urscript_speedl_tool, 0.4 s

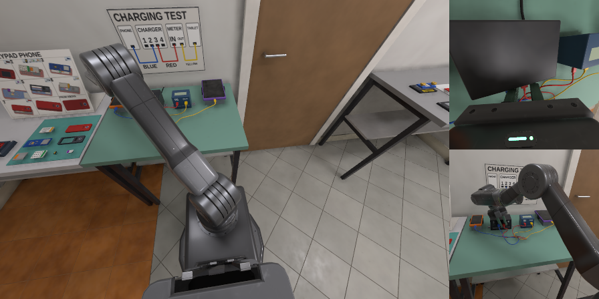R -405 505 674, 36 93 4, 92 -36 13, 22. Base. Camera 1395, 0 80 60, 100 0 0

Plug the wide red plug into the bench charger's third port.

speedl(in_tool([-0.079, 0.046, -0.072, 0.09, 0.01, 0.00]), a=5)
rq_move(111)
set_base([0.000, 0.000, 0.000])
